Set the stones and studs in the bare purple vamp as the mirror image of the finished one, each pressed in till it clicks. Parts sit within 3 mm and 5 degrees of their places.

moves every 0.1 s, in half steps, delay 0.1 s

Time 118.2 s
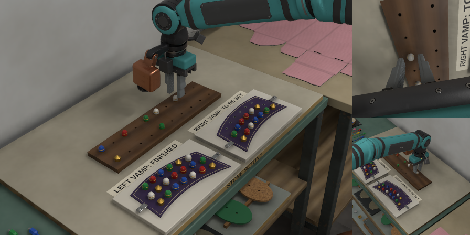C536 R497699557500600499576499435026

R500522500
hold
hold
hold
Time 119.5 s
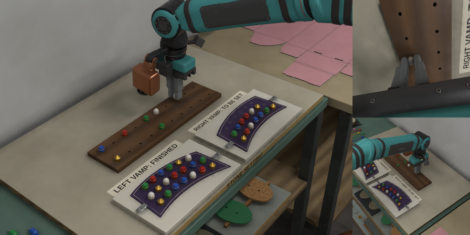C536 R497698557500600500576500435013

R590458485
R623474479
R645488475
R656494474
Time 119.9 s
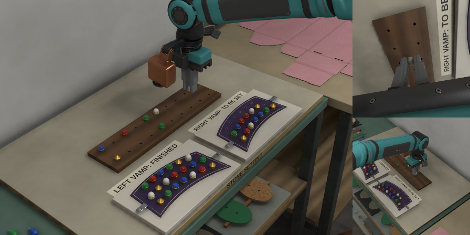C536 R509694555500600500576500435013

R659496473
R661498473
R661500473
R656502474
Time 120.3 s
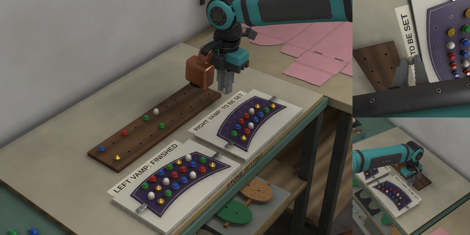C536 R533693551500600500576501435013

R637506476
R610510481
R571508486
R540506493
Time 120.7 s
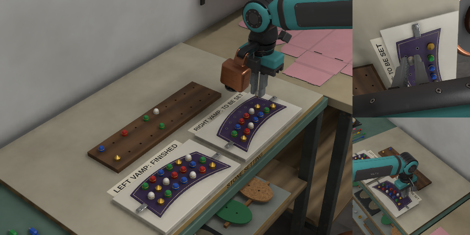C536 R553695548500600500576501435013

hold
hold
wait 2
R501510498
R499522496
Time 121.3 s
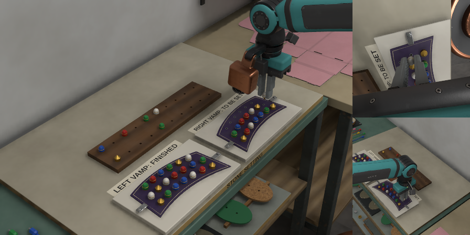C536 R556695548500600500576500435013

R499530496
R501528498
R501522498
R502516499
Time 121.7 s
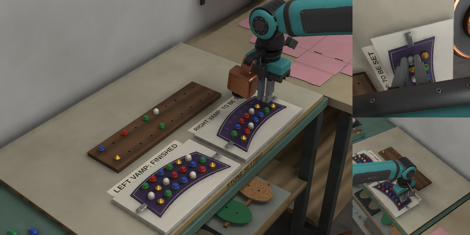C536 R556699548500600500576500435013

R502510499
R502506499
hold
hold
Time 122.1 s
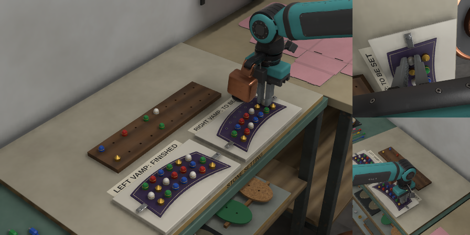C536 R556701548500600500576500435013

R502500499498500499510
R502500499498500499505
hold
hold
